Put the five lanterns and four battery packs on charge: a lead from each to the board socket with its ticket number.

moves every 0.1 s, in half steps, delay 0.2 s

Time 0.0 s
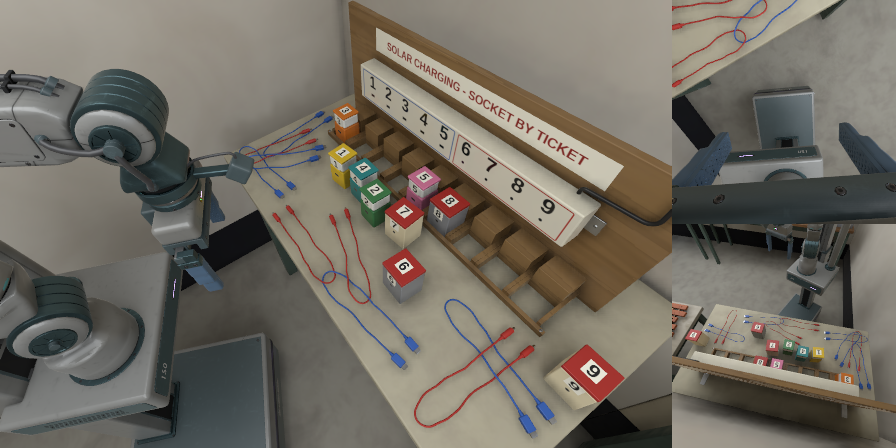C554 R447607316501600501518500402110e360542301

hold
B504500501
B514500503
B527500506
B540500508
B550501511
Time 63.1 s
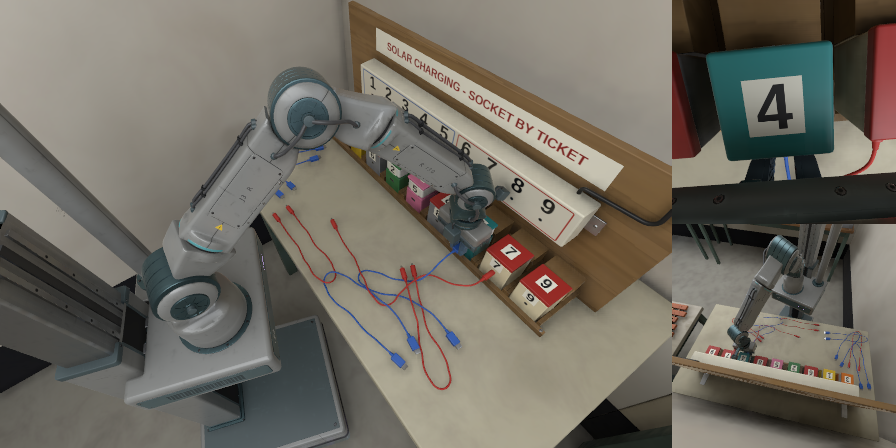C554 R556688362508600505554500416016e481577356

hold
hold
R498498499
R497484498
R490468494
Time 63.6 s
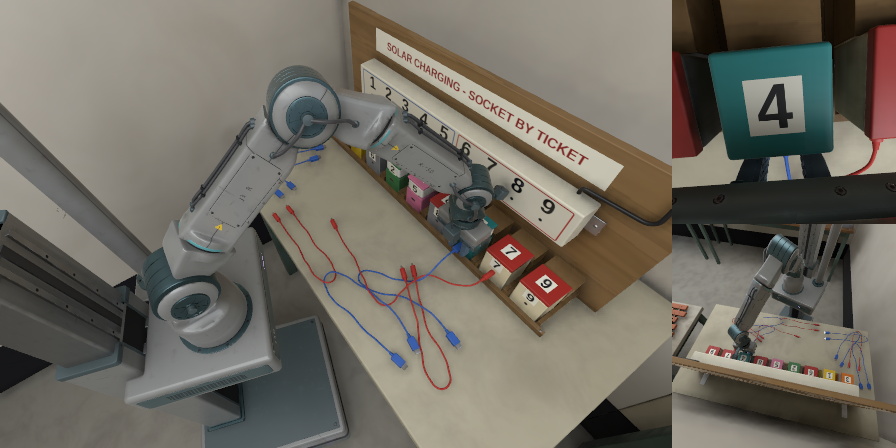C554 R556688363509600505554500416027e481577356

R466458483500498500500
R438458478500492500500
R409474502500474500500
R389494534499456502500
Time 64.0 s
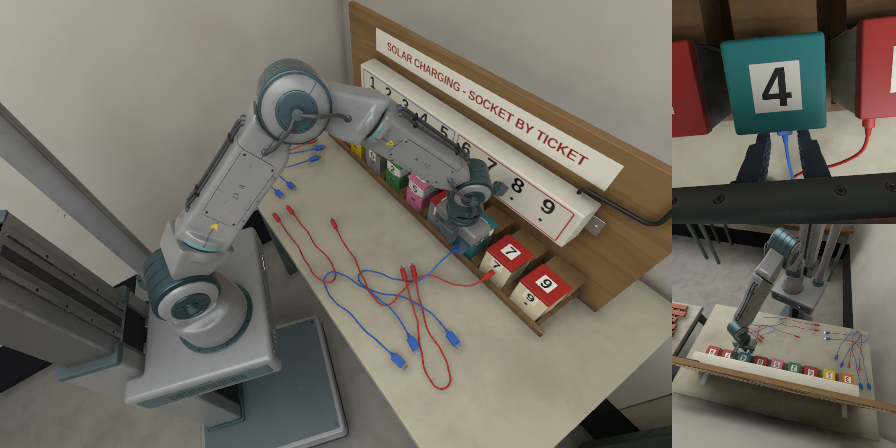C554 R555683362509600505554500416027e477572355

R381506553499448502500e437458498
R380508555500446500500e442464499
R380508555500444500500e446468496
R382508556499444502500
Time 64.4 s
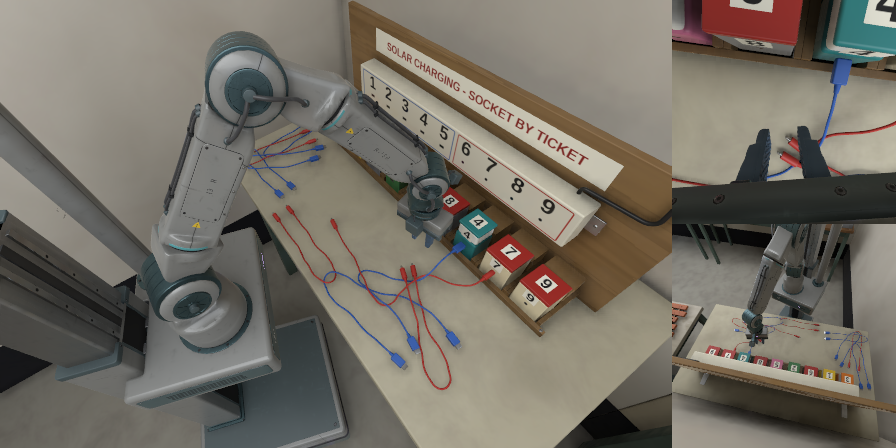C554 R531679366507600507575499434027e464561352

R382508556499446502500
R382506556500446500500
R380506555502446501500
R380508555501444503500
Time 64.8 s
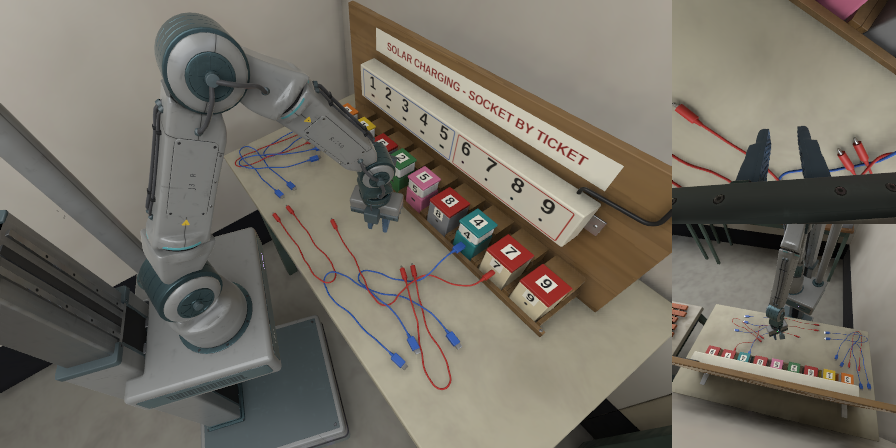C554 R506681378504600509595499470027e453555351

R382508556499444502500
R382508556500446500500
R380508555500446500500
R383508554500446500500
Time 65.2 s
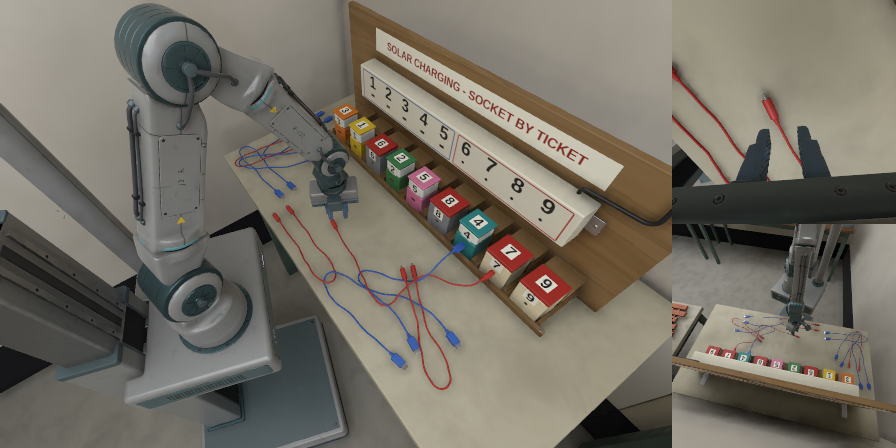C554 R481683390500600509599499510027e444552352

R391510552501450503500
R406518545501458503500
R440528531500474500500
R470532517500488500500
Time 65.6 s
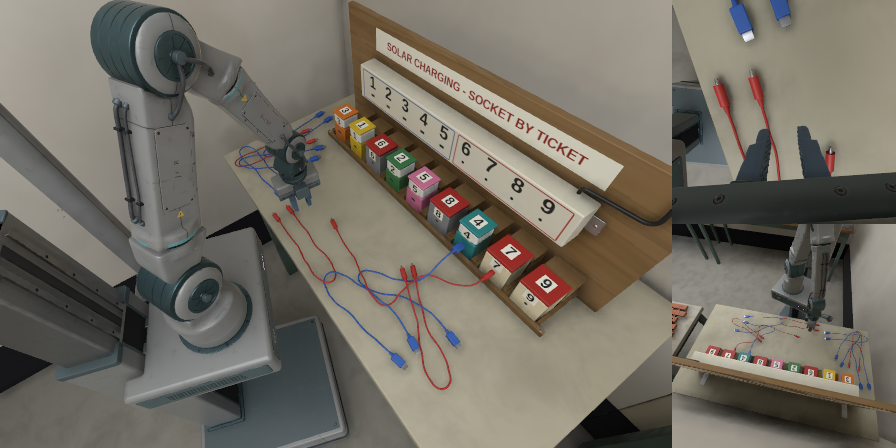C554 R456685402496600508588499548027e437551356

R491520506
hold
hold
R500500500
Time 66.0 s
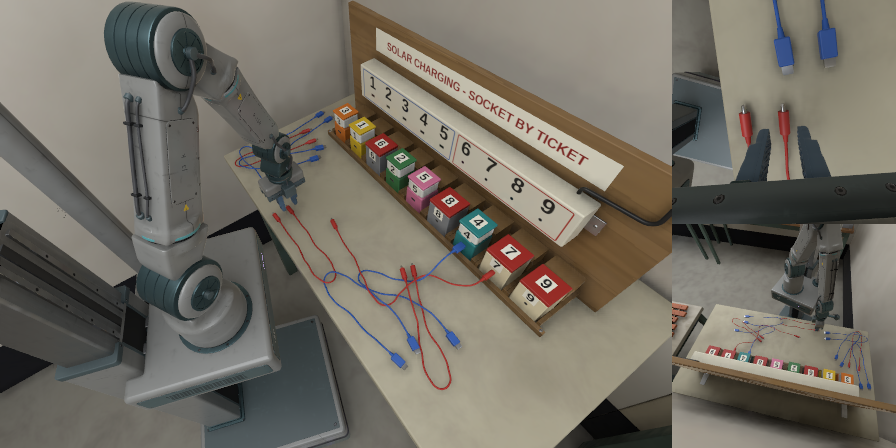C554 R447691407495600507581499559027e436554363

R500504500
R500514500
R499526502e504514524
R500532504
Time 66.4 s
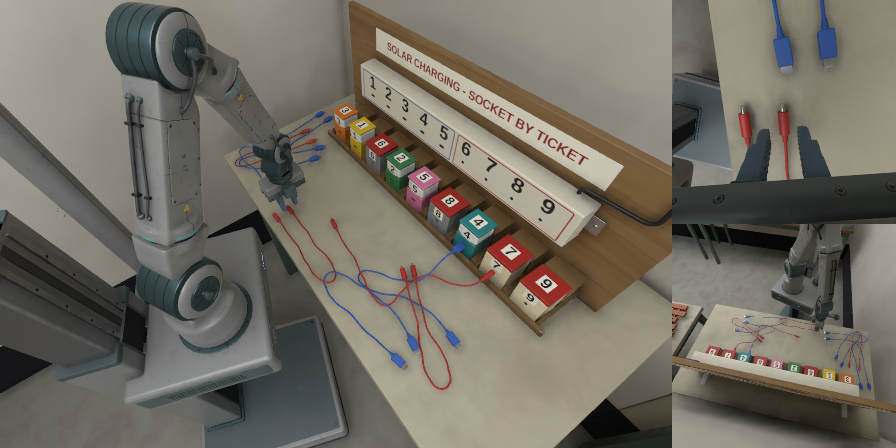C554 R447691407495600508581499558027e437554363

R498530503
R499520502502502501500
R500510500502502501473
R500504500
